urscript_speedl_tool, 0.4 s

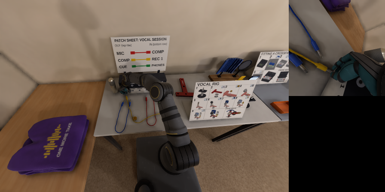R -165 653 541, 26 95 18, -97 25 6, 7, tips 12 30 104, 18 49 105, 4 50 105. Base. Head -5 52. Camera 700, 0 79 61, 100 0 0

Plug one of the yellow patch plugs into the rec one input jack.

speedl(in_tool([0.019, -0.003, 0.010, -0.21, 0.00, -0.21]), a=5)
rq_move(168)
set_thumb([0.000, -0.023, 0.000])
set_index([0.000, 0.024, 0.000])
set_middle([0.001, 0.022, 0.001])
set_base([0.000, 0.000, 0.000])
set_head([0.00, 0.00])
